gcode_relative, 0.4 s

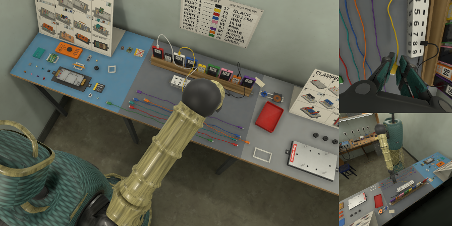R 813 -284 906, 35 6 -94, 92 -19 33, 15. Base. Camera 182 -372 2242, 33 19 -93, 51 -86 0

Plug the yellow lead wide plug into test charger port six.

G91 G1 X-4.0 Y13.4 Z21.8 A5.7 B-7.2 C-8.3 S0.4
